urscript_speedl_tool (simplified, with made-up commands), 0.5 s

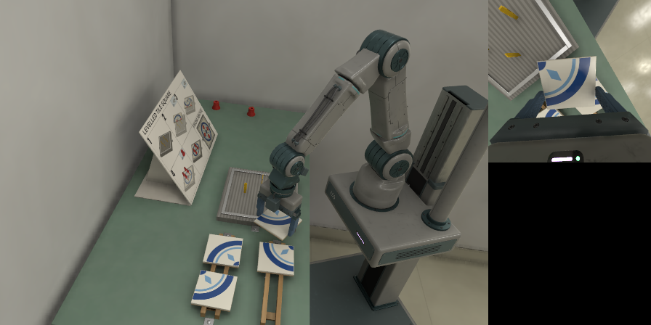R 151 819 768, -1 100 -1, 77 0 -63, 99. Base. Camera 915, 5 62 78, 100 -7 0

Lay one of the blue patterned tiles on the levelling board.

speedl(in_tool([0.162, -0.092, 0.011, 0.00, 0.00, -0.97]), a=5)
rq_move(51)
set_base([0.000, 0.000, 0.000])
